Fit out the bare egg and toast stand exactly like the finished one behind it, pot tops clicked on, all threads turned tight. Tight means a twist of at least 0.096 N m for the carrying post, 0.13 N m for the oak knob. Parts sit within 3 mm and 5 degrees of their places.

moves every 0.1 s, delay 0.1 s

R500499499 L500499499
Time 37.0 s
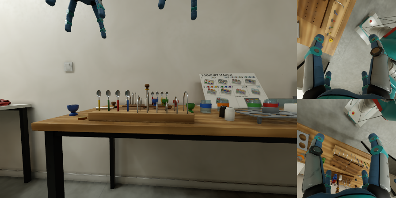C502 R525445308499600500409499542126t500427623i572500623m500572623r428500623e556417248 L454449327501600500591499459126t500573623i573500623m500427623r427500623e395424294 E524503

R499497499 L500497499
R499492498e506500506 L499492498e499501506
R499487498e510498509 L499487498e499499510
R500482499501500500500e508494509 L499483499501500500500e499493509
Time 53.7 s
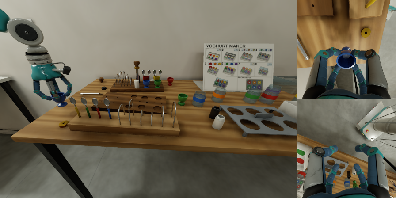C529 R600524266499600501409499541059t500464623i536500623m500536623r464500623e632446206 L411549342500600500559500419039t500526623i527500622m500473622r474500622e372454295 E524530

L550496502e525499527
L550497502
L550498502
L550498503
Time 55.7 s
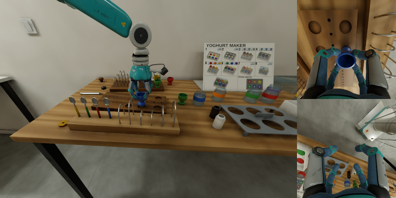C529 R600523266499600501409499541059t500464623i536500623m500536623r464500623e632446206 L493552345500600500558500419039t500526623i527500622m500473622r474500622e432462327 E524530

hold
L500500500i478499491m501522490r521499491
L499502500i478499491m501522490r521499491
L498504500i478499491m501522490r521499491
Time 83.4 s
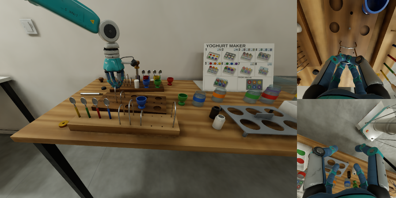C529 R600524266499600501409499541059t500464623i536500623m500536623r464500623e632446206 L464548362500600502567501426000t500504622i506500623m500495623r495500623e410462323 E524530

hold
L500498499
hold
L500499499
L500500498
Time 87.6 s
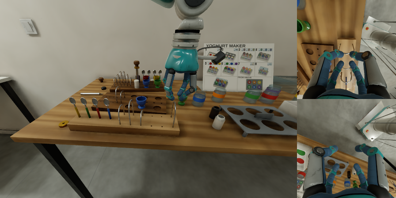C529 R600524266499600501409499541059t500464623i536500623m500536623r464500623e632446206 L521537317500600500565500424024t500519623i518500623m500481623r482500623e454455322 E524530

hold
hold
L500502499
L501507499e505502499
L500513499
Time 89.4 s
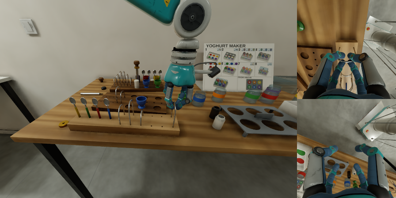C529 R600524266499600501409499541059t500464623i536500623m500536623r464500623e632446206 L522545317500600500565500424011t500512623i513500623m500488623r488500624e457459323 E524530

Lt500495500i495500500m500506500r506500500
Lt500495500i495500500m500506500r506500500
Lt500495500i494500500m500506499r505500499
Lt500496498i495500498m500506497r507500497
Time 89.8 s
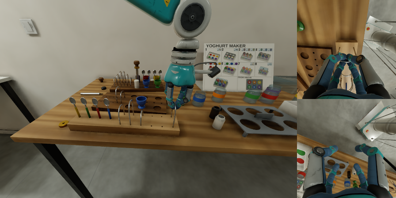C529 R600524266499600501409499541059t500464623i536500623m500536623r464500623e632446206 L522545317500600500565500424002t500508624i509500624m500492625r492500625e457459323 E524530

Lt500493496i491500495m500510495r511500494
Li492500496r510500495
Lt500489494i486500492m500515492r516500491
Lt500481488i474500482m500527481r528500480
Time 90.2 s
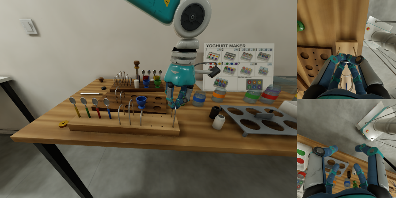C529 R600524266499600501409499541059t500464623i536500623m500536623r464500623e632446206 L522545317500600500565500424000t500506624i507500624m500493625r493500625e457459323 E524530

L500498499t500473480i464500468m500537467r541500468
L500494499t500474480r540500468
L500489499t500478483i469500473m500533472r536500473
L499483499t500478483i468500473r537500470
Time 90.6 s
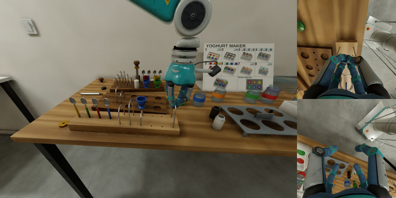C529 R600524266499600501409499541059t500464623i536500623m500536623r464500623e632446206 L522544317500600500565500424000t500504623i506500624m500495624r495500626e456459323 E524530

L499479499t500477483i468500472m500533471r537500469
L499478500i467500472r538500468
L496480501t500476482i467500471m500534470r539500467
L489482507t500476481i466500470m500535469r539500466
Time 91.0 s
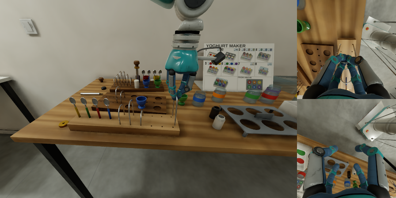C529 R600524266499600501409499541059t500464623i536500623m500536623r464500623e632446206 L521536317500600500565500424000t500504623i506500624m500495624r495500626e455455322 E524530

L480483513500501500500i466500469m500535468r540500465
L471484519t500475480m500536467r540500464
L464484523500501500500
L459486526500502500500
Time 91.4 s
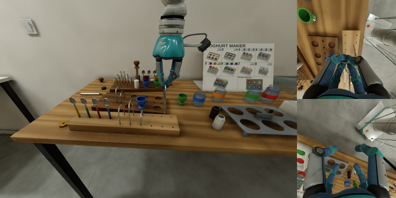C529 R600524266499600501409499541059t500464623i536500623m500536623r464500623e632446206 L512529324500600500564500423000t500504623i506500624m500495624r496500626e445450324 E524530

L457487528500502500500e459492499
L457488529e461493497
L457488529500501500500e463497496
L456489529499502501500e464498494
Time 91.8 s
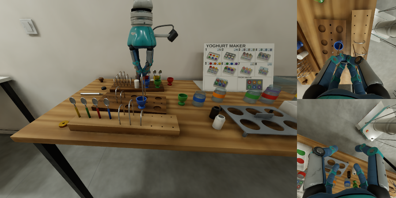C529 R600524266499600501409499541059t500464623i536500623m500536623r464500623e632446206 L494524337500600500562500422000t500504623i506500624m500495624r496500626e428447324 E524530

L456489529
L457489529500501500500
L457491528500502500500
L459494527
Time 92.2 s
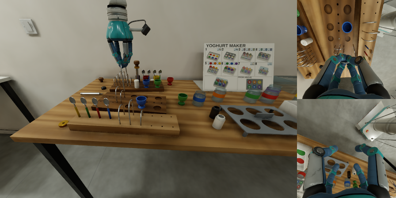C529 R600523266499600501409499541059t500464623i536500623m500536623r464500623e632446206 L475520351500600500561500420000t500504623i506500624m500495624r496500626e413447321 E524530

L463497525500501500500
L471501520
L479507513500501500500
L489513507e499504501
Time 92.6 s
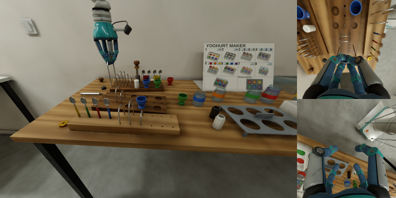C529 R600523266499600501409499541059t500464623i536500623m500536623r464500623e632446206 L459521361500600500559500419000t500504623i506500624m500495624r496500626e403450318 E524530

L496518502
L500522500
L500525499501500500500
L500525499
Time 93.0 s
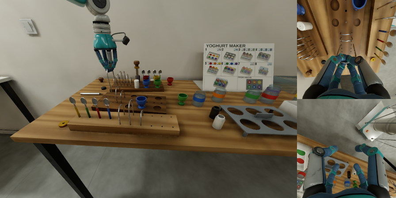C529 R600524266499600501409499541059t500464623i536500623m500536623r464500623e632446206 L458529362500600500559500419000t500504623i506500624m500495624r496500626e404452319 E524530

L500523499
L500517500r536500462
L500510500r540500464
L500504499r537500463
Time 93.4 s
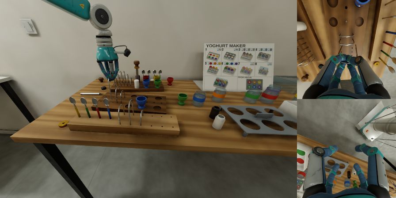C529 R600524266499600501409499541059t500464623i536500623m500536623r464500623e632446206 L458539362500600500559500419000t500504623i506500624m500495624r495500626e405456321 E524530

Lr536500463
hold
Lr536500464
hold
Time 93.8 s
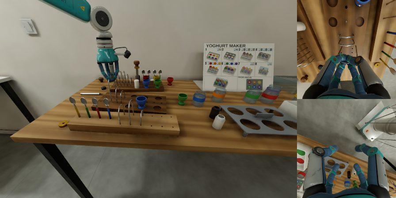C529 R600524266499600501409499541059t500464623i536500623m500536623r464500623e632446206 L458539362500600501559500419000t500504623i506500624m500495624r495500625e405457321 E524530

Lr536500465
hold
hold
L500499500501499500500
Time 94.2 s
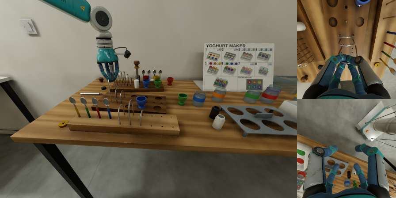C529 R600524266499600501409499541059t500464623i536500623m500536623r464500623e632446206 L458539362500600501559500419000t500504623i506500624m500495624r495500625e405457321 E524530

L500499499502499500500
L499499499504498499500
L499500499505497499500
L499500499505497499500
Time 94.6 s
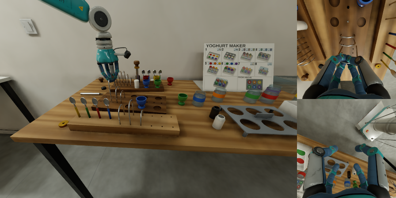C529 R600524266499600501409499541059t500464623i536500623m500536623r464500623e632446206 L458540362501600505561503421000t500504623i506500624m500495624r495500625e404457320 E524530

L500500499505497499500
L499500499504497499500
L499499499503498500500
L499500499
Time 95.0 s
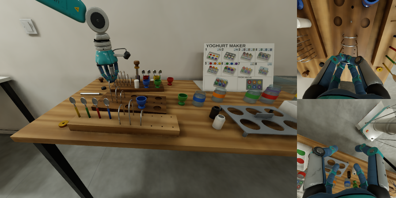C529 R600524266499600501409499541059t500464623i536500623m500536623r464500623e632446206 L458540362502599511564507424000t500504623i506500624m500495624r495500625e403456320 E524530

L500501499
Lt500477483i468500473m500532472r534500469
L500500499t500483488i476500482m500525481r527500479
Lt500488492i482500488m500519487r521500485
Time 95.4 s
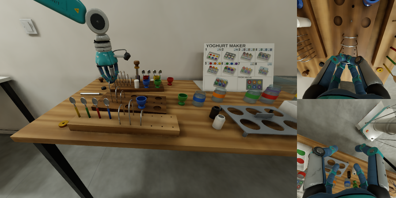C529 R600524266499600501409499541059t500464623i536500623m500536623r464500623e632446206 L458541362501599512565508424000t500504623i506500623m500495624r494500625e403456320 E524530

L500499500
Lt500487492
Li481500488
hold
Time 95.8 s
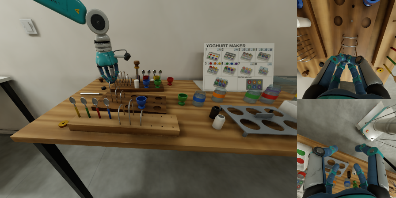C529 R600524266499600501409499541059t500464623i536500623m500536623r464500623e632446206 L458541362501599512564508424000t500505623i506500624m500495624r494500625e403457320 E524530

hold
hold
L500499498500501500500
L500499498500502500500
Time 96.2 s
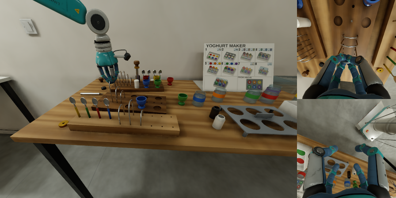C529 R600524266499600501409499541059t500464623i536500623m500536623r464500623e632446206 L458541362501599512564508424000t500505623i506500624m500495624r494500625e403457320 E524530

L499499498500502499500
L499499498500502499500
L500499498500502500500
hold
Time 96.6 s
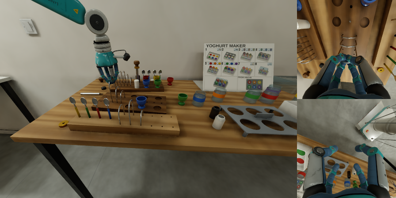C529 R600524266499600501409499541059t500464623i536500623m500536623r464500623e632446206 L458542362502599511562507422000t500505623i506500624m500495624r494500625e402457319 E524530

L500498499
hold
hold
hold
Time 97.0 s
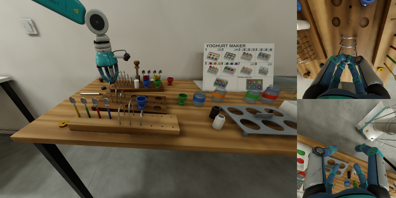C529 R600524266499600501409499541059t500464623i536500623m500536623r464500623e632446206 L458541361502599511561508421000t500505623i506500624m500495624r494500625e402457320 E524530

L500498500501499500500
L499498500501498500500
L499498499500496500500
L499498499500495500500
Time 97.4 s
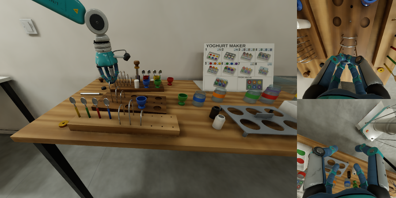C529 R600524266499600501409499541059t500464623i536500623m500536623r464500623e632446206 L458541362502599512563508423000t500505623i506500624m500495624r494500625e402457319 E524530

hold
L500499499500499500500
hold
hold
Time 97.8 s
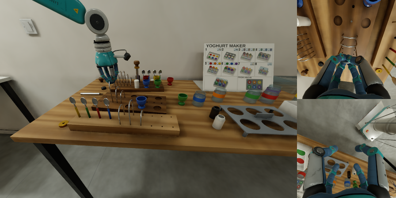C529 R600524266499600501409499541059t500464623i536500623m500536623r464500623e632446206 L458541362501599512566508425000t500505623i506500624m500495624r494500625e402456319 E524530

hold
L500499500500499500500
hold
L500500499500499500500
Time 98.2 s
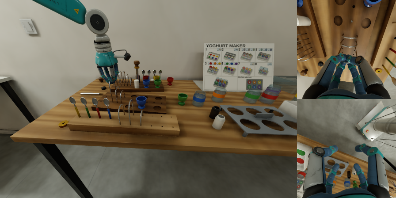C529 R600524266499600501409499541059t500464623i536500623m500536623r464500623e632446206 L458541362501599512567508426000t500505623i506500624m500495624r494500625e402457320 E524530

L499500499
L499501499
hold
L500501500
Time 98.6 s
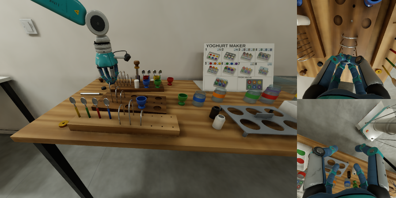C529 R600524266499600501409499541059t500464623i536500623m500536623r464500623e632446206 L458542362501599512567508426000t500505623i506500624m500495624r494500625e402457320 E524530

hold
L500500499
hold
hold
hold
